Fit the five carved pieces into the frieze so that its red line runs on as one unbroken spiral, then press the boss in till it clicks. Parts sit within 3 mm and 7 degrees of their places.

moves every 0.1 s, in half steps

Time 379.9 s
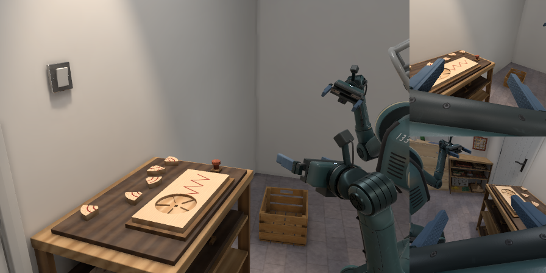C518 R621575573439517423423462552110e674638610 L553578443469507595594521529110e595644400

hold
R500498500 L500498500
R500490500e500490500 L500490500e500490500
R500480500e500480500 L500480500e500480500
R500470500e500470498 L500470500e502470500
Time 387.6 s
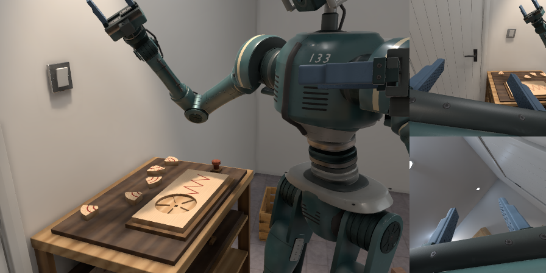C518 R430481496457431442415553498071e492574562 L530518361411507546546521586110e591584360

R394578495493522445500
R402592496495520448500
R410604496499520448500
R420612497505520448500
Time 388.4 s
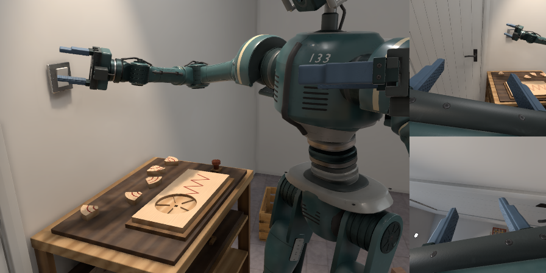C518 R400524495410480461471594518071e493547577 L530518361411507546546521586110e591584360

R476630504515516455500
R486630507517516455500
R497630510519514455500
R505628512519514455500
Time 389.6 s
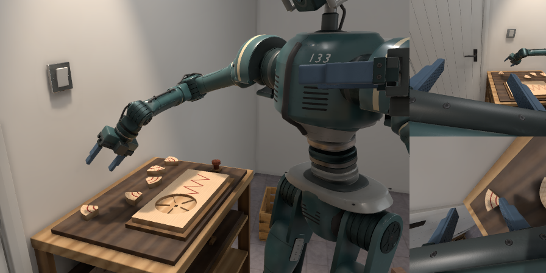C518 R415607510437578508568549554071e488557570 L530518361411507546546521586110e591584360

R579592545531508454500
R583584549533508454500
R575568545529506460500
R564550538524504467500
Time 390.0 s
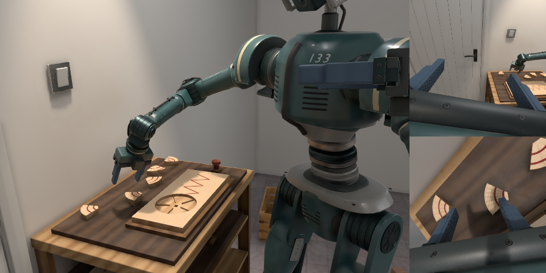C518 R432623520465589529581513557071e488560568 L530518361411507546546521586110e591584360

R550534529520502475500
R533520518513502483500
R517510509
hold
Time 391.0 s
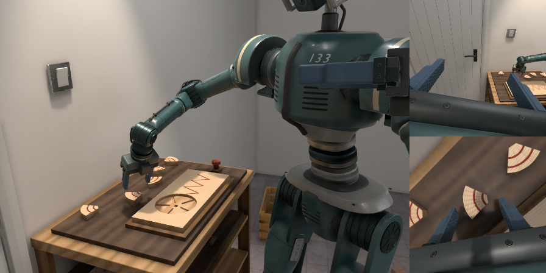C518 R437628523475590536582500557071e488562567 L530518361411507546546521586110e591584360

R488512499
R488518501500502500500
R490524503
R492528505
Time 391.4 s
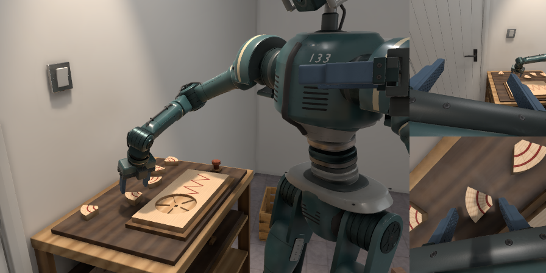C518 R435632524476590537583500556071e488564565 L530518361411507546546521586110e591584360

R492532507
R493530508
R496524506
R498516504
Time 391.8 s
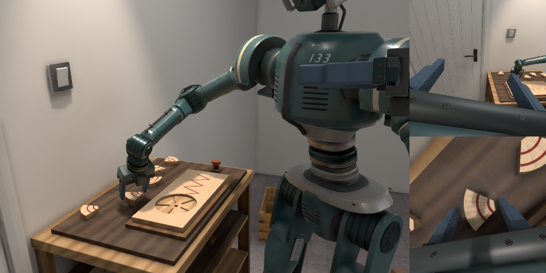C518 R434638525476590537583500556071e488566564 L530518361411507546546521586110e591584360

R500508502
hold
hold
hold
R500502502500500500491
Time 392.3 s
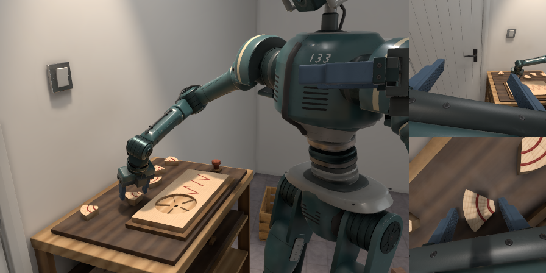C518 R434639526475590537583500556071e488566564 L530518361411507546546521586110e591584360

R500502502500500500466
hold
hold
hold
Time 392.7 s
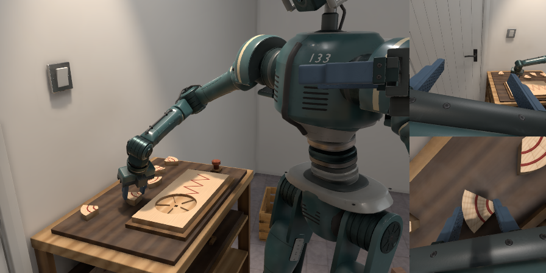C518 R434639526475590537583500556052e488566564 L530518361411507546546521586110e591584360

R500498500
R500484500500502500500
R502468500500506500500
R510456499500518500500
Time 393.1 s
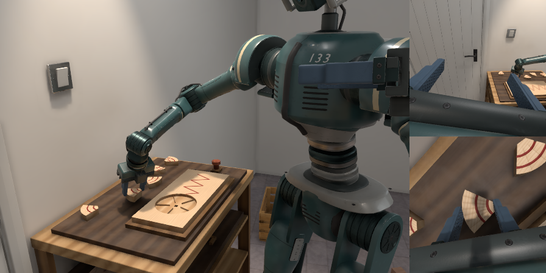C518 R434634526477590537585500553052e488565565 L530518361411507546546521586110e591584360

R518452495500536500500
R526456494500552500500
R533468492500562500500
R533478492500566500500
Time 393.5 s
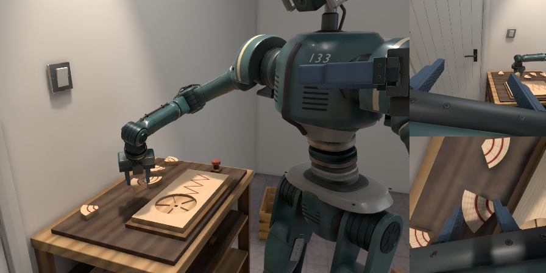C518 R440626524493590543599501515052e487566562 L530518361411507546546521586110e591584360

R533484490500568498500e489510479
R535488488500568498500e491506483
R537490488502568500500
R535492488502568500500
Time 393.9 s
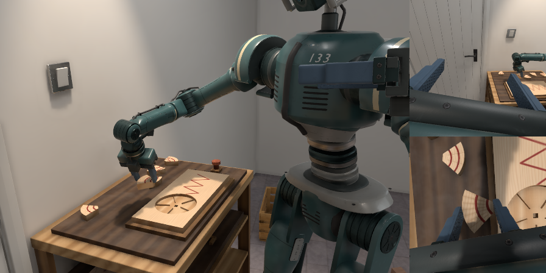C518 R448623522515590541594500465052e485568559 L530518361411507546546521586110e591584360

R535496486500568500500
R533498484500568500500e506508500
R533498484500568500500e508504507
R533498484500568500500
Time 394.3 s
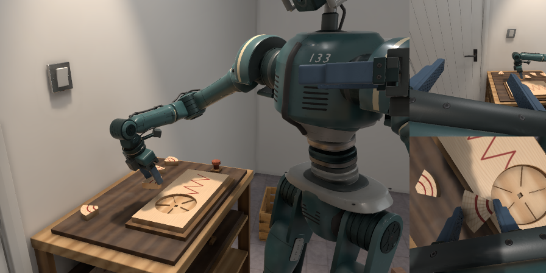C518 R454623519532590530569500428052e486570558 L530518361411507546546521586110e591584360

R533500484500568500500
R531500482500568500500
R531500482500568500500
R529500482500568500500
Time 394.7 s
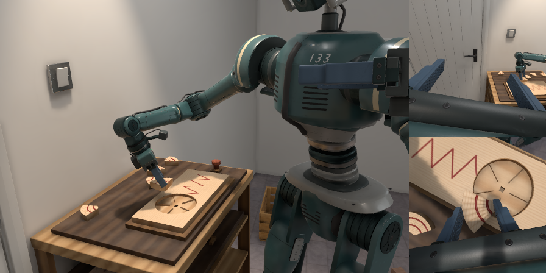C518 R462623514543590508519500402052e491572562 L530518361412507546546521586110e591584360

R529500482500568500500
R529500482500568498500
R527500482500568498500
R525500482500568500500
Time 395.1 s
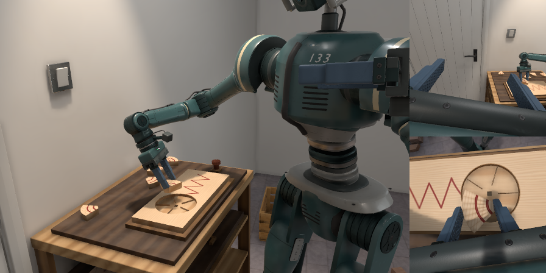C518 R468623510542590486468500405052e498572569 L530518361412507546546521586110e591584360

R525500482500568500500
R525500482500568500500
R525502482500570498500
R523502483500570498500
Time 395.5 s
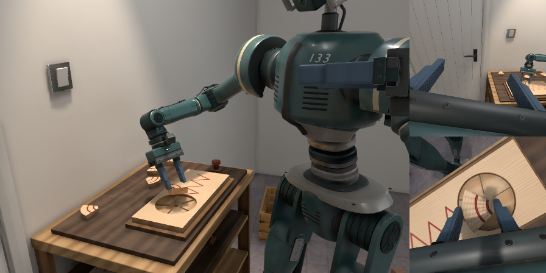C518 R473623506529590467425500434052e507569578 L530518361412507546546521586110e591584360

R521502483500568500500
R521502483500566500500
R521502487500566500500
R519504489500560500500
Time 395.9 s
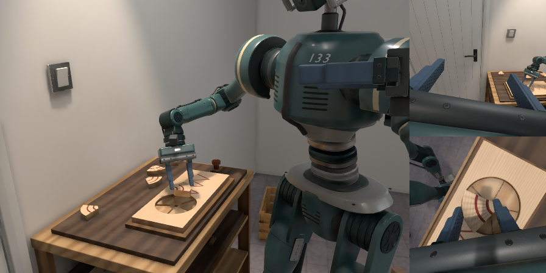C518 R478624503510590457403500477052e520570583 L530518361412507546546521586110e591584360

R515504491500552500500
R510504493500542498500
R508506495500532498500
R506508494500522500500
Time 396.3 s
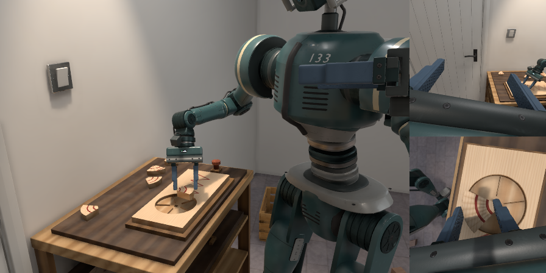C518 R480625502498590456400500506052e531574582 L530518361412507546546521586110e591584360

R504506496500516500500
R502504498
R502502500500502500500
hold
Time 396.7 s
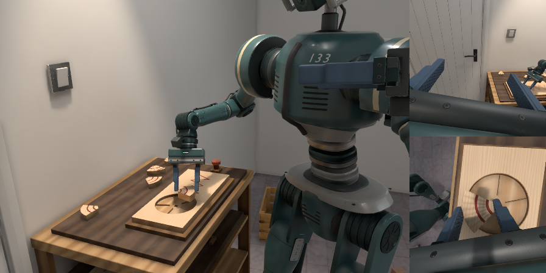C518 R480626502495590456401500511052e533576582 L530518361411507546546521586110e591584360

hold
hold
R502502498
R504504498500502500500
R502508498
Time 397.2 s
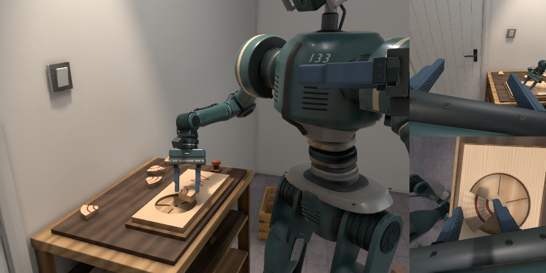C518 R481626501495590456401500512052e534576582 L530518361411507546546521586110e591584360

R502510498
R500510500
R500510500
R500510500
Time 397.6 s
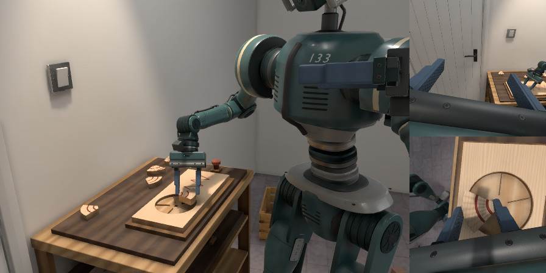C518 R481629501495590456401500512052e534577581 L530518361411507546546521586110e591584360

R500510500
R500510500
R500510500
R500510500
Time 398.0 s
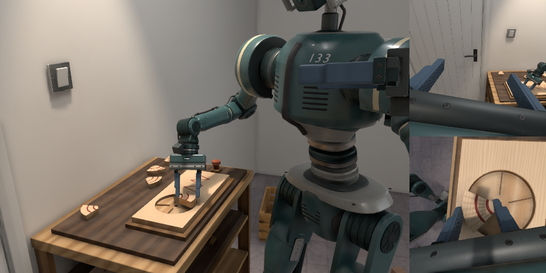C518 R481631501495590456401500512052e535577581 L530518361411507546546521586110e591584360

R500510500
R500508500
R500508500
R500510500
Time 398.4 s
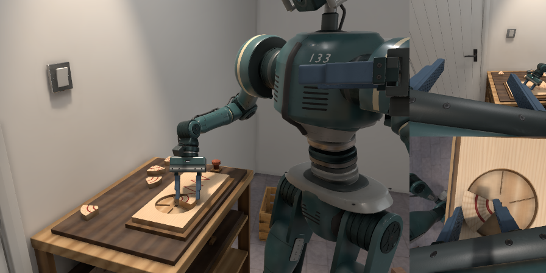C518 R481633501495590456401500512052e535578580 L530518361411507546546521586110e591584360

R500510500
R500510500
R500510500
hold
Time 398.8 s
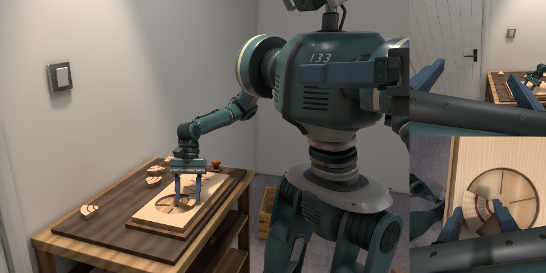C518 R481634501494590456401500512052e535579580 L530518361411507546546521586110e591584360

R500500500
hold
hold
hold
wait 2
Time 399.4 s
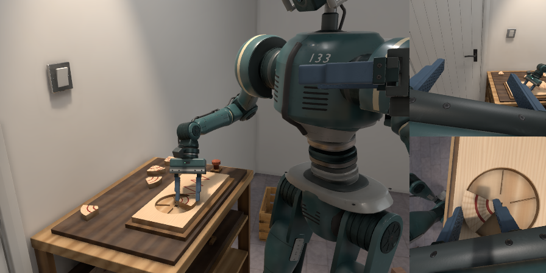C518 R481634501495590456401500512052e535579580 L530518361412507546546521586110e591584360

R500500500500500500510
R500500500500500500508
hold
hold
R500494502
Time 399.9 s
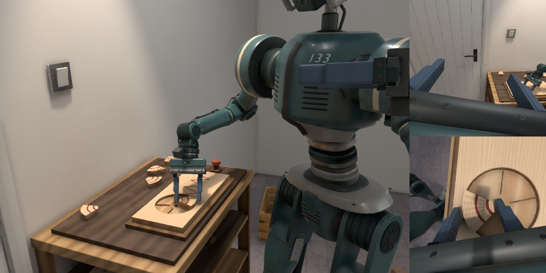C518 R481634501495590456401500512060e535579580 L530518361411507546546521586110e591584360

R500480502
R497470512500492500500
R486472535500474500500
R474480560500456500511
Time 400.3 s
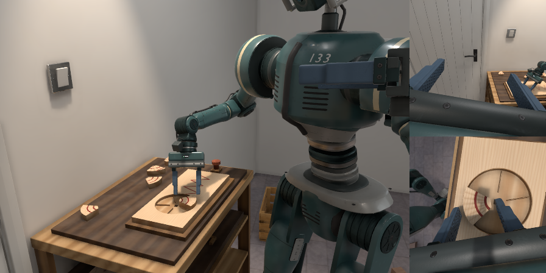C518 R480629505498590456400500503060e533574583 L530518361411507546546521586110e591584360

R465490578500442500500
R460494590500434500500
R458498593500430500500
R456500595500430500500
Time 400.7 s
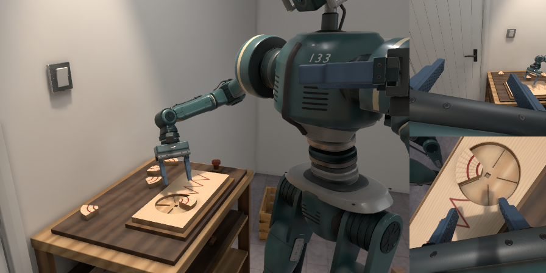C518 R472627523518590460409500459071e523564586 L530518361411507546546521586110e591584360

R456502597500430500500
R456502597500430500500
R456502597500430500500
R454500599500430502500
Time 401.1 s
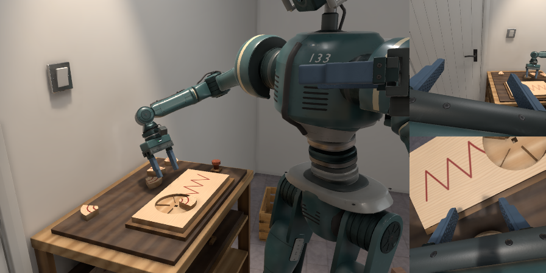C518 R462627544536589474442500419071e509556584 L530518361411507546546521586110e591584360

R453500601500430502500
R451502601500430502500
R452504599500430502500
R456510591500434500500
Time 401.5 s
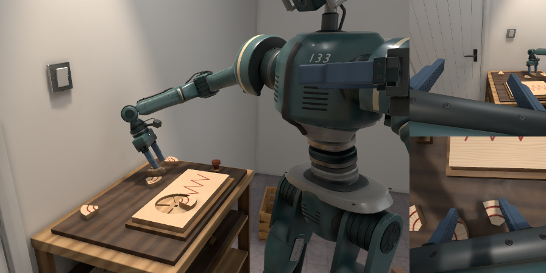C518 R452627566544590495489499401071e499557579 L530518361411507546546521586110e591584360

R463518582502442500500
R474528566502454502500
R487536545502468502500
R498540524500482502500
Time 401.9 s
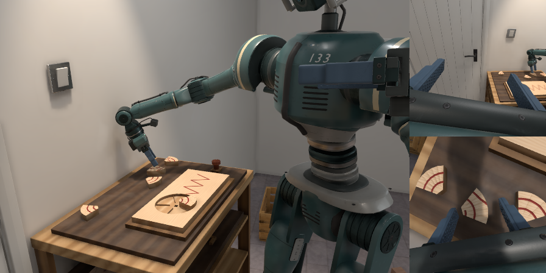C518 R447631580543590509521499402071e495561574 L530518361411507546546521586110e591584360

R503538510
R506530502
R506522500
R504514500
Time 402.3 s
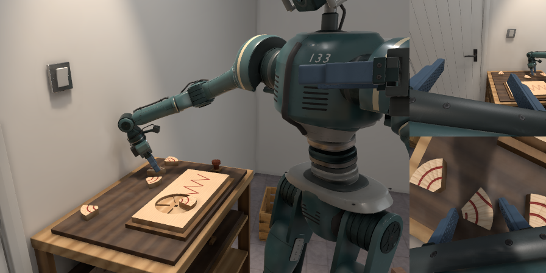C518 R448638583542590511526500404071e495563572 L530518361411507546546521586110e591584360

hold
hold
hold
R500500502502498500491
R498500506502498500466
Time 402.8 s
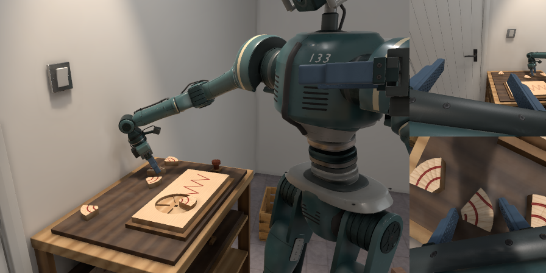C518 R448639583542590511527500404071e495564572 L530518361411507546546521586110e591584360

hold
hold
hold
hold
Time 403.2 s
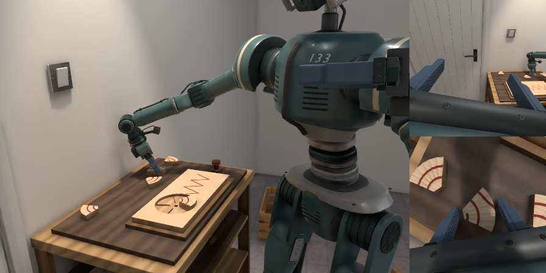C518 R448639583542590512527501404062e495564572 L530518361411507546546521586110e591584360

hold
hold
hold
R500498500
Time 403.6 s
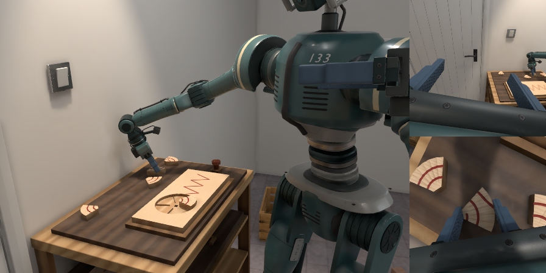C518 R448639583542590512527501404052e495564572 L530518361411507546546521586110e591584360

R500486500
R502470498500498500500
R507452488500488500500
R512440477500474500500
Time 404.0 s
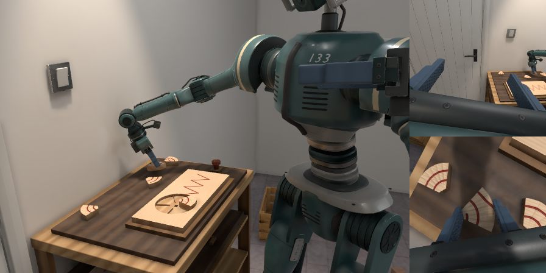C518 R448631582541590515534501406052e497560576 L530518361412507546546521586110e591584360

R521448461500456498500
R527464448498444498500
R530480440498436498500
R528488438498434498500
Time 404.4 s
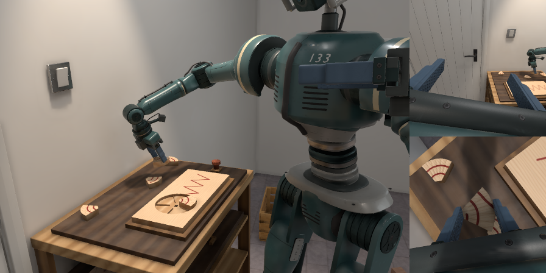C518 R454624570531590531570501429052e499547582 L530518361411507546546521586110e590584360

R528496438498434500500
R526498438498434500500
R524500435498434500500
R524500435498434500500
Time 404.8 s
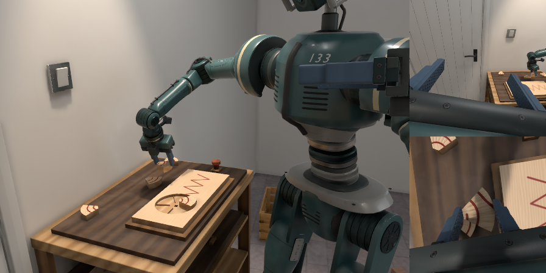C518 R459624556512590542596500472052e499543582 L530518361411507546546521586110e591584360

R524500435500434500500
R522500433500434500500
R522500431498434500500
R522500433498436500500
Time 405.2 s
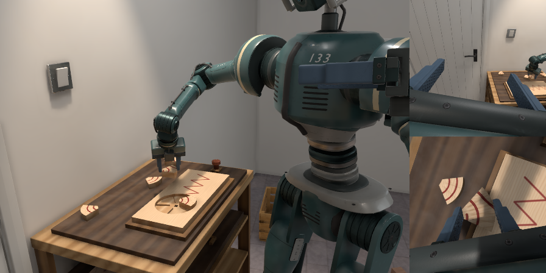C518 R464624543493590544599500515052e500548582 L530518361411507546546521586110e591584360

R522500431500434500500
R525500429500434500500
R525500429498436500500
R524502431498438500500
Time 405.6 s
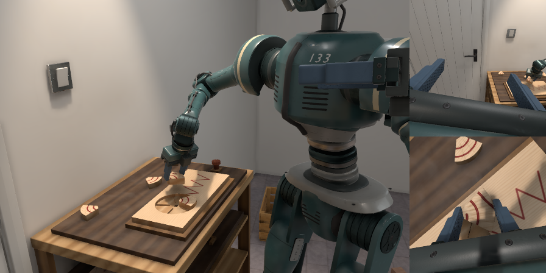C518 R469624526472590533576500565052e500556580 L530518361411507546546521586110e591584360

R522504439500444500500
R519504447500452500500
R515504457498462500500
R512506467498470500500
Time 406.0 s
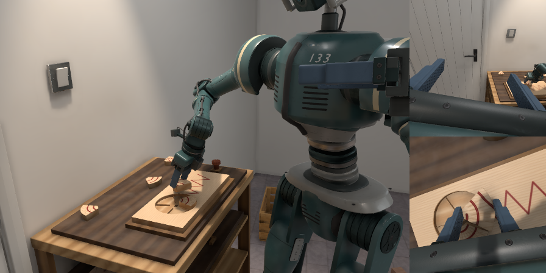C518 R473625516463590523552500585052e501562577 L530518361411507546546521586110e591584360

R508510476500480500500
R505510484500486500500
R503506492
hold
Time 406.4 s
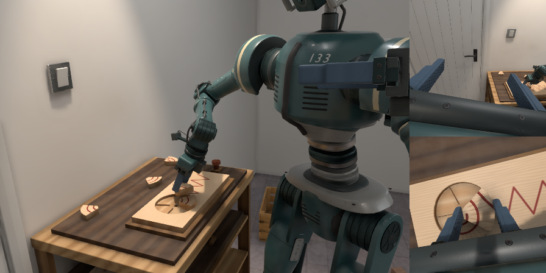C518 R474626512460590518542500591052e501565576 L530518361411507546546521586110e591584360

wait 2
R500502502
R500504502
R500506502500498500500
R500508500
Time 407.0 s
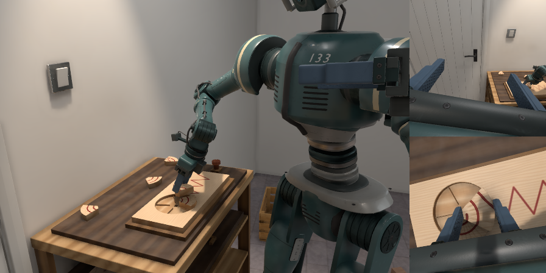C518 R474627513460590518542500591052e501565576 L530518361411507546546521586110e591584360

R500510500500500500500
R500510500
R500510500
R500510500
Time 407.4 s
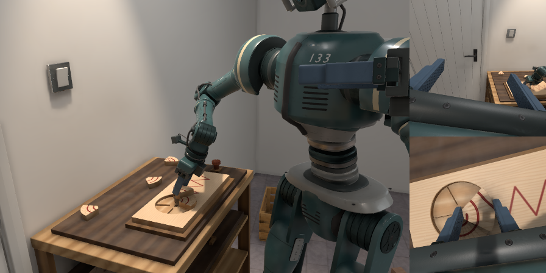C518 R474629513460590518541500591052e502566576 L530518361411507546546521586110e591584360

R500510500
R500510500
R500510500
R500510500
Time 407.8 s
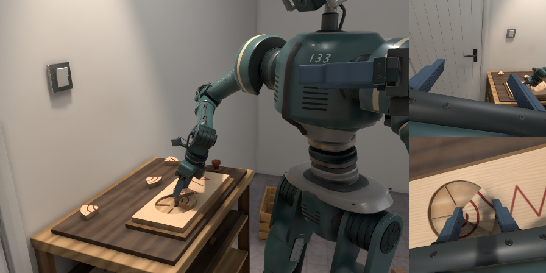C518 R474632513460590518541500591052e502567576 L530518361411507546546521586110e591584360

R500510498
R500510500
R500510500
R500510500
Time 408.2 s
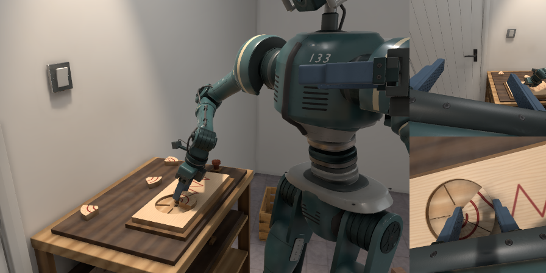C518 R474634512460590518541500591052e503568575 L530518361411507546546521586110e591584360

R500508502
R500500500
hold
hold
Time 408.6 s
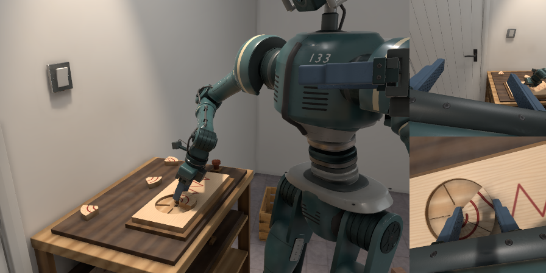C518 R474634512460590518541500591052e503568575 L530518361412507546546521586110e591584360

hold
hold
hold
R500500502500500500510
R500500502500500500508
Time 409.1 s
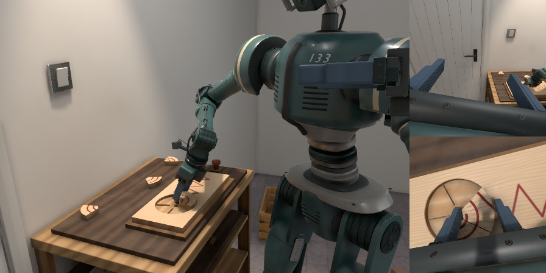C518 R474634513460590518541500591061e503568575 L530518361412507546546521586110e591584360

hold
hold
R500498500
R498486500
R492472497500502500500
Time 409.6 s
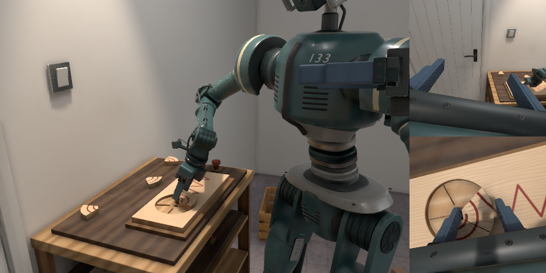C518 R474633513460590518541500591060e502567576 L530518361411507546546521586110e591584360

R466466494502510504500
R437472488504520506511
R407482482505528508500
R389490479507532510500
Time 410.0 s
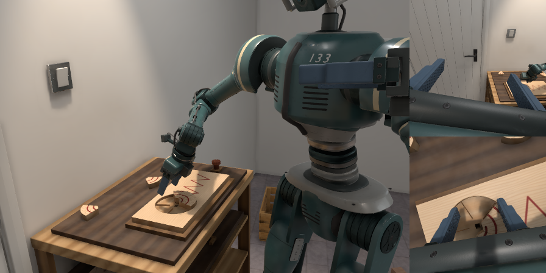C518 R462627510460588526553500585070e498572569 L530518361411507546546521586110e591584360

R379494476507536512500
R379496476509536511500
R379498476509536511500
R379498476509536511500
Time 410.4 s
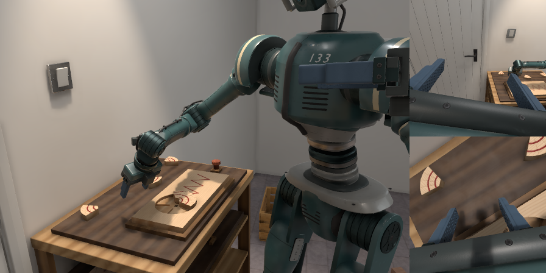C518 R439626506462584540572499570071e489581550 L530518361411507546546521586110e591584360

R383500478511536511500
R387504481511534509500
R399516487509528509500
R416526497508522507500
